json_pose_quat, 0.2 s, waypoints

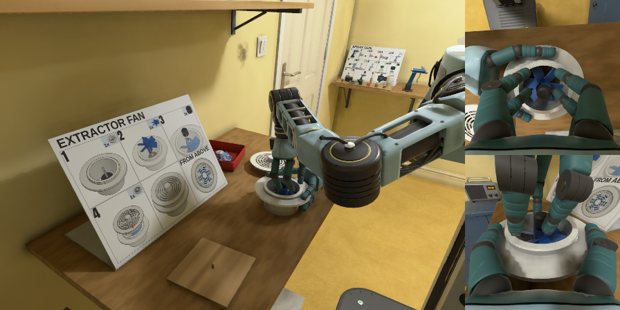R 404 223 43, 39 92 -11, 92 -39 1, 112, tips 20 -68 130, 19 71 129, -19 70 130, -19 -70 129. L 392 238 82, -19 2 -98, 9 100 0, 35, tips 19 26 131, 19 -25 131, -19 -25 131, -19 25 131. Base. Camera 162 936 520, 45 -77 -45, -85 -52 2
{"right": {"position": [0.404, 0.223, 0.043], "rotation": [0.367, -0.619, -0.414, -0.558], "gripper": 0.112, "thumb": [0.020, -0.068, 0.130], "index": [0.019, 0.071, 0.129], "middle": [-0.019, 0.070, 0.130], "ring": [-0.019, -0.070, 0.129]}, "left": {"position": [0.392, 0.238, 0.082], "rotation": [0.094, -0.046, -0.994, -0.005], "gripper": 0.035, "thumb": [0.019, 0.026, 0.131], "index": [0.019, -0.025, 0.131], "middle": [-0.019, -0.025, 0.131], "ring": [-0.019, 0.025, 0.131]}, "base": [0.000, 0.000, 0.000]}

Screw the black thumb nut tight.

{"right": {"position": [0.404, 0.224, 0.038], "rotation": [0.367, -0.621, -0.415, -0.555], "thumb": [0.018, -0.068, 0.130]}, "left": {"position": [0.392, 0.235, 0.081], "rotation": [0.100, 0.063, -0.993, 0.007], "gripper": 0.034, "thumb": [0.019, 0.025, 0.131], "middle": [-0.019, -0.026, 0.131], "ring": [-0.019, 0.026, 0.130]}}
